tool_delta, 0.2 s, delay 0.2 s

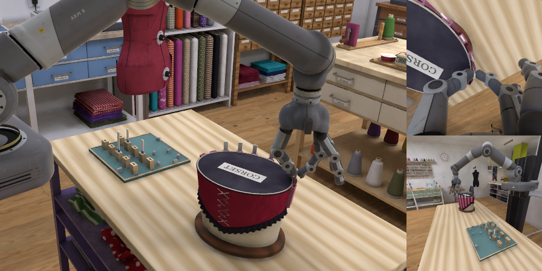R 243 527 962, 1 100 1, 100 -1 -4, 2, tips 0 -14 175, 30 95 176, 0 11 178, -30 95 176. Base. Camera 1520, 2 42 91, 100 -4 0

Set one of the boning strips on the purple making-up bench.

R521475465499500496531t500484500i500523486m500516500r500524485 B500500500
